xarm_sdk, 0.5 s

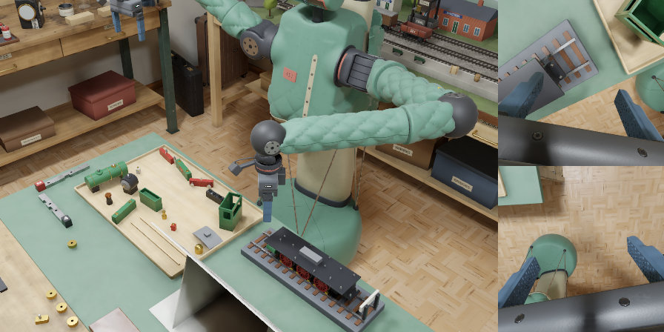R 559 -449 330, 0 0 -100, 0 -100 0, 110. L 818 328 141, 0 1 -100, -79 -61 -1, 90. Base. Camera 1679 924 1047, -64 -49 -60, -61 79 1
right.set_servo_cartesian([558.5, -449.5, 330.1, -179.9, 0.1, 0.0])
right.set_gripper_position(850)
left.set_servo_cartesian([818.3, 328.3, 140.8, -179.6, 0.2, -52.2])
left.set_gripper_position(693)
base.move(0.0, 0.0, 0.0)

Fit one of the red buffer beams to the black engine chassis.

right.set_servo_cartesian([558.4, -450.2, 329.6, -180.0, 0.2, 0.0])
left.set_servo_cartesian([790.6, 209.0, 134.0, -180.0, -0.2, -19.9])
